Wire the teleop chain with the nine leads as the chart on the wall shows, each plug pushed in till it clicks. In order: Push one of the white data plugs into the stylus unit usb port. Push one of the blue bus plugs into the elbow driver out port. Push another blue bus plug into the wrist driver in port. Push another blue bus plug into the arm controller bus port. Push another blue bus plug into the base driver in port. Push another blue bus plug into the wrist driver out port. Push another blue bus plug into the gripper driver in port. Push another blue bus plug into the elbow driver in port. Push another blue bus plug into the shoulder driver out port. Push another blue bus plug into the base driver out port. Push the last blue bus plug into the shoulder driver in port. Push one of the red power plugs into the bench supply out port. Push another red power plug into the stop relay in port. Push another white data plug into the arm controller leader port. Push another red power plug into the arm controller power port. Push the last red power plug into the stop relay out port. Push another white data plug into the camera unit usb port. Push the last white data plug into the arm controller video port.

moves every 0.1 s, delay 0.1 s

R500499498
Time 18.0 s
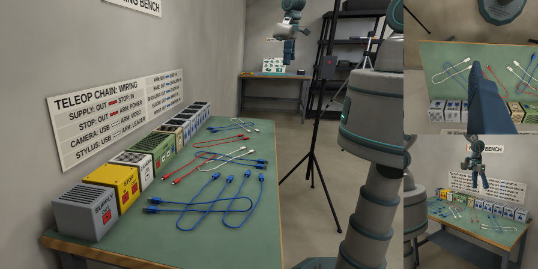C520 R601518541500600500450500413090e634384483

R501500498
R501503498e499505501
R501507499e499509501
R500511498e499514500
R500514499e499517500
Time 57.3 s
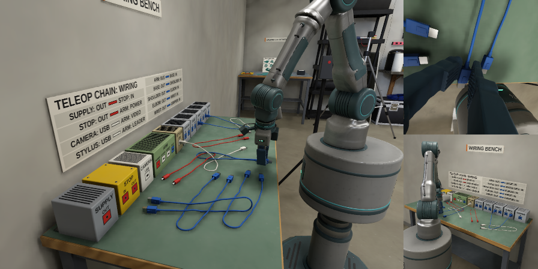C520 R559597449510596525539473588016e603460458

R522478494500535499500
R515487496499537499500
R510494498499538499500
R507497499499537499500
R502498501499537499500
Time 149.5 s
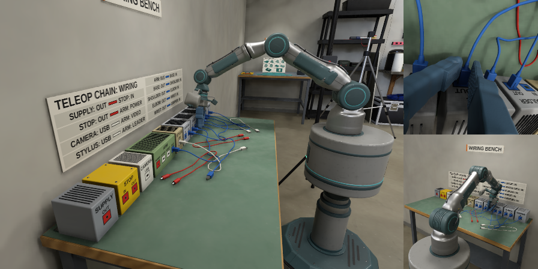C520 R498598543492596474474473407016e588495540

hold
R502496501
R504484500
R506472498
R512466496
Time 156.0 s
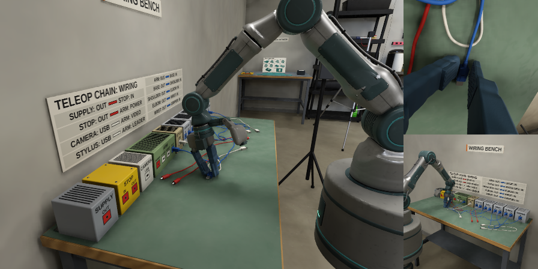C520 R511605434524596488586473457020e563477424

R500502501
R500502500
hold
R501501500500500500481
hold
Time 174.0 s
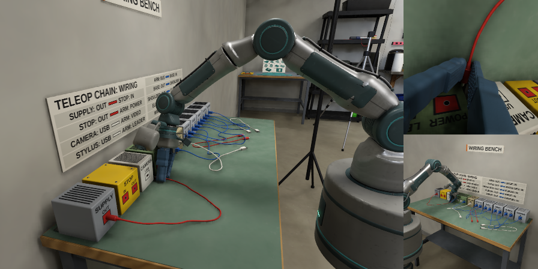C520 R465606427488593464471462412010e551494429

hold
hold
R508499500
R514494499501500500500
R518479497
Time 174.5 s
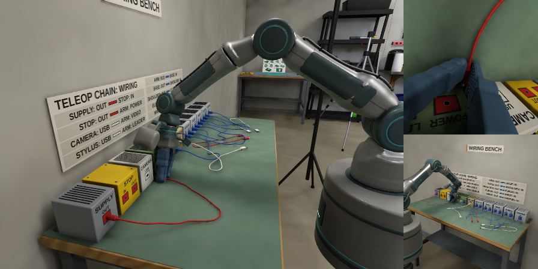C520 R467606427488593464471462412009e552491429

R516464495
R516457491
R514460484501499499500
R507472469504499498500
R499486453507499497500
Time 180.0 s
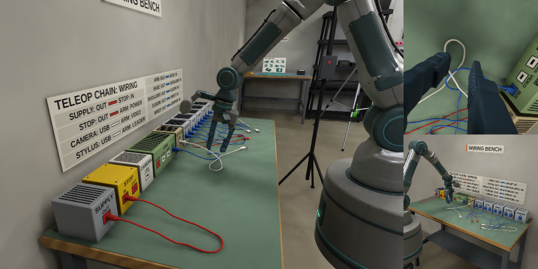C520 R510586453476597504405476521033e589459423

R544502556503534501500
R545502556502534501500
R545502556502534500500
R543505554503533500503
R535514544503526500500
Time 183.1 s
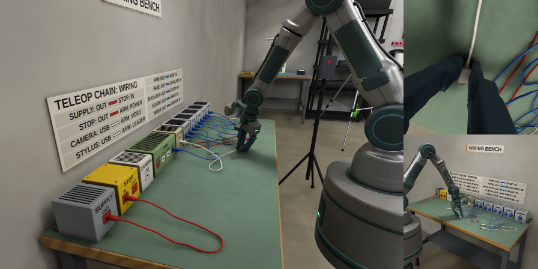C520 R542601494486596524451472583015e596460440

R482461481500479500500
R473475474500470500500
R467488470500465501500
R465495467500462501500
R465497466499461501500
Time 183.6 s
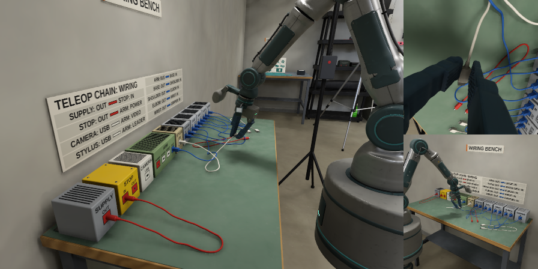C520 R530587482477596516418472550015e598457432

R466497467499461501500
R467498468499462502500
R467500467499462502500
R467500468499461501500
R467501469499461501500
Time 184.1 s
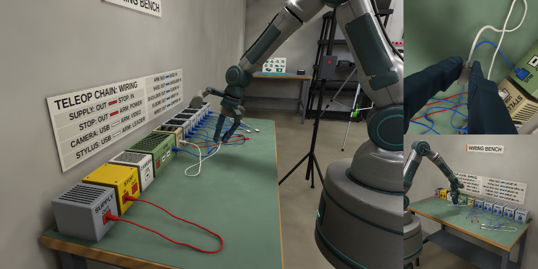C520 R513586467471596499405471491015e592459432

R468501469499462501500
R469502470499462501500
R469502470499462501500
R468504471498462500500
R467506473499463500500
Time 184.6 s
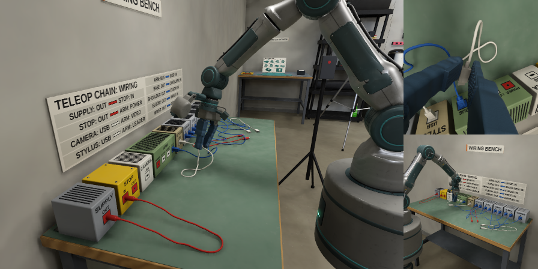C520 R495588451479596479434471430015e578468432

R466511481499471501500
R467515489499480501500
R472516498499489501500
R478515503
R488508504500500501500
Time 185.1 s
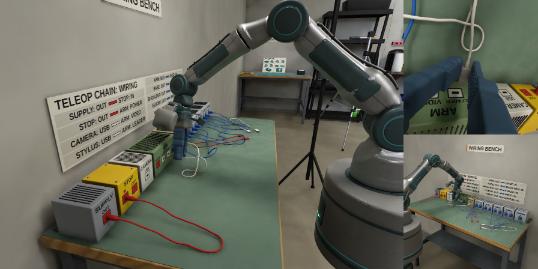C520 R477594443492595471474470408015e560483434

R497502501
R501498500
hold
hold
R499499502
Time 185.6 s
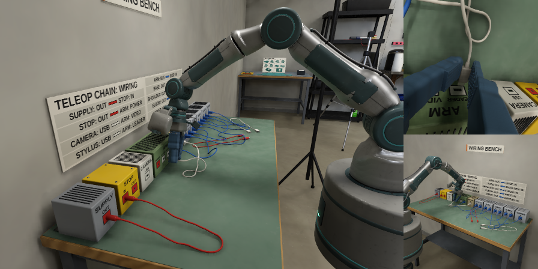C520 R474597444491595471474469408015e558487434

R497499503
R496499503
R496499502
R496499502
R495499502
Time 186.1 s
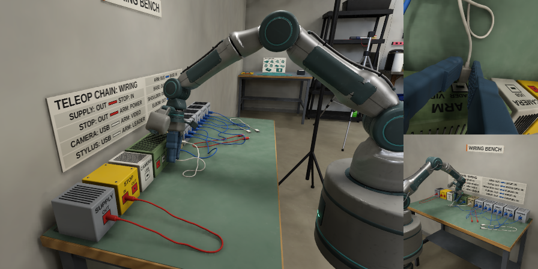C520 R472597445491595471474469408015e556489435

R495499501
R495498501
R494498502
R493498502
R493498502
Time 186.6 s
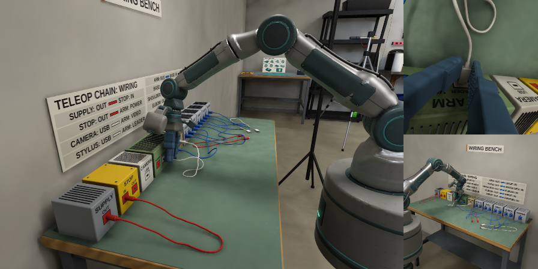C520 R470597445492595470474469409015e555491436

hold
hold
R499498501
R500498500501500501514
R501498500500500501507
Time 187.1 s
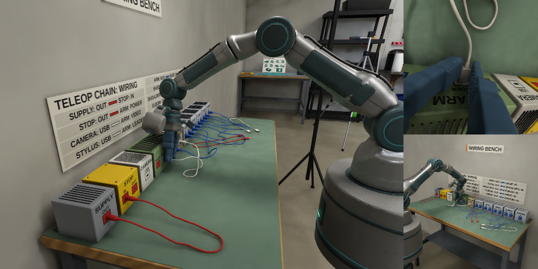C520 R469597446492595470474469409015e554492436

R501498500500500501500
hold
R501495500
R505479500500501500500
R510464502500504500500
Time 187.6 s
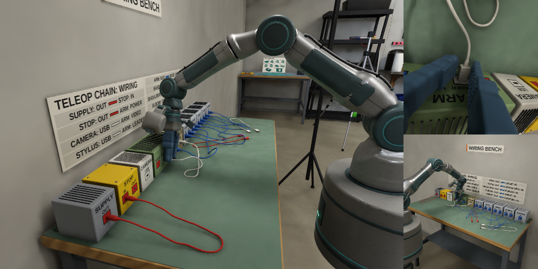C520 R469594446491595471474469409022e556489435

R523464514500515500500
R535477528499527500503
R541490539499535501500
R543498542499538501505
R544501543499538500500
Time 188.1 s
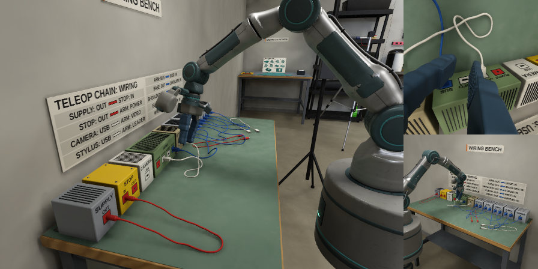C520 R484584458479595476438468428027e570475437

R544502544499538500500
R544502544500539501500
R544502544501539501503
R545502544501538500500
R545502544500538500500
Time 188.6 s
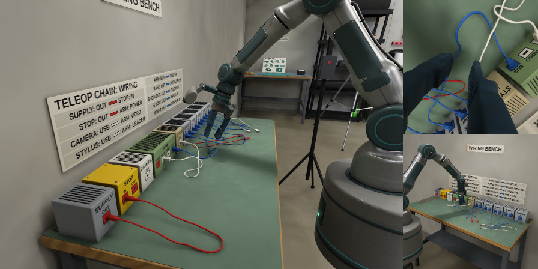C520 R508585482466594495407465488030e588464440

R545502544501539500500
R545502544501539500504
R545502544502539500500
R547503545502539500500
R547503544502539500500
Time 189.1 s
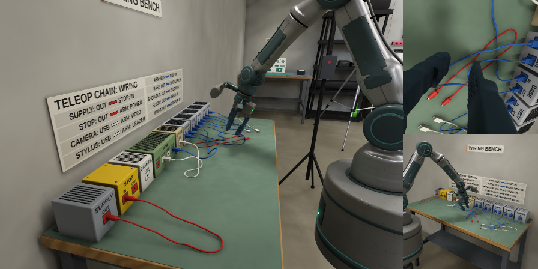C520 R536587508471593522427464558034e600460443

R545505543502537499500
R537515535502531499500
R527523526502522499503
R514517513502512499500
R505505504
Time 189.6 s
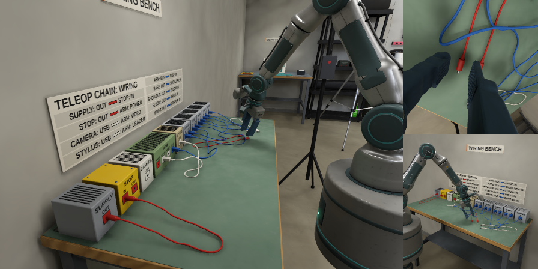C520 R553595524484593534463463585034e601463451

hold
hold
hold
hold
hold
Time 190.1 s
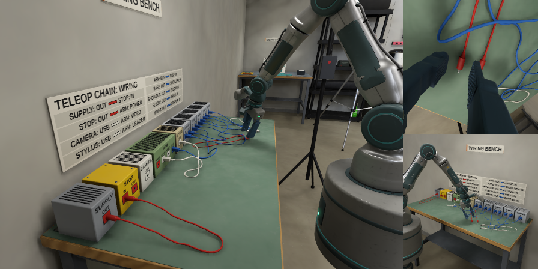C520 R553595524485593535463462585037e600463450

hold
R500498498
hold
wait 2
R498509501500500500483
R496519503
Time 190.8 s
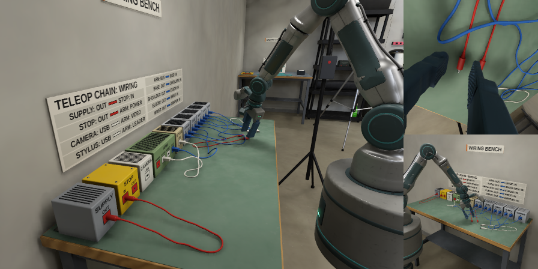C520 R552596524485593535463462585037e600464451

R497520503
R499513501
R501507499
R501505498500501500494
R501504498
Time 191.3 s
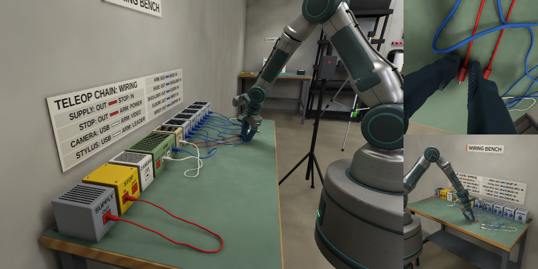C520 R552604525485593534463463585016e597468456

R501503497
R501503497
R501504497
R501504497
R501504497500500500488
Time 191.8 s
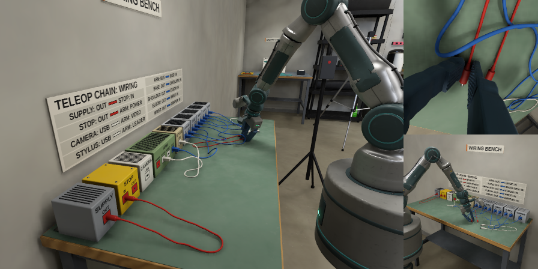C520 R552605524485593535464462585012e596469456

hold
R501503498
hold
hold
hold
R512483503
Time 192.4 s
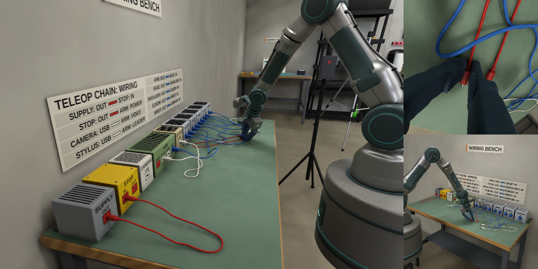C520 R552606524485592535464462585009e596469456

R523463507
R528450509
R527450509500499500500
R526450507500498499500
R525450500499496499500
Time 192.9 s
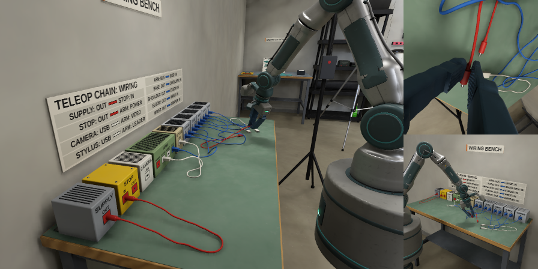C520 R562588528485593535463462585009e608460448

R520455481499490499500
R513463461499483499500
R504476445499479499500
R498487437498476499500
R495493433497475498500
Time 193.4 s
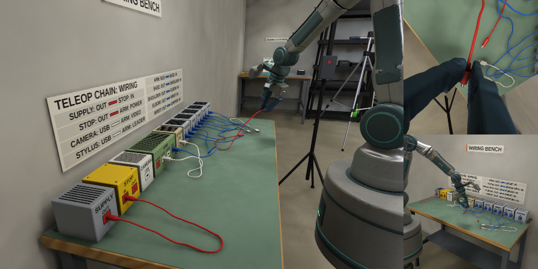C520 R571567511478593529441464572009e623449423

R494493433497475498500
R494493432497475498500
R493494432497475498500
R489496433498473498500
R485498435498471497500
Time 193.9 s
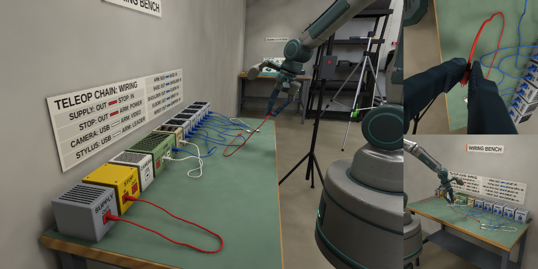C520 R566563476472595514413469539009e634447405

R478501437498469497500
R471504441498468497500
R463508446498467497500
R456511453498467497500
R450514462499467498500
